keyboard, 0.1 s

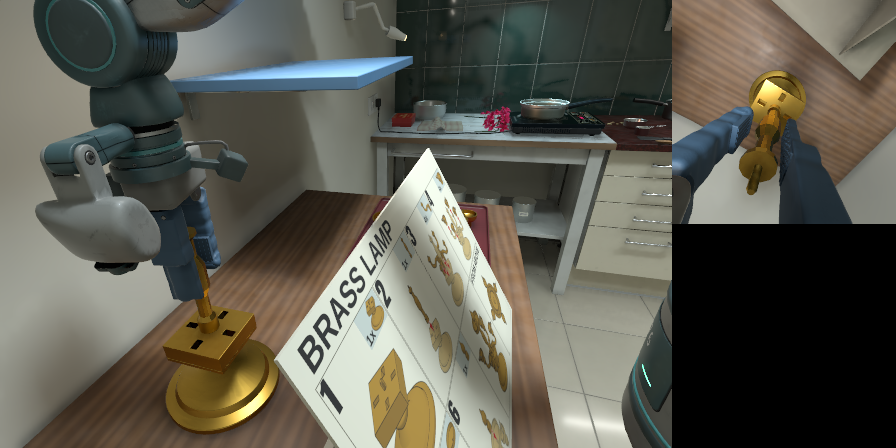R -177 233 326, 0 100 0, -6 0 -100, 39. Base. Camera 412, -2 45 89, 100 5 0

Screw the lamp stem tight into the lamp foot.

> d3 w1 q11
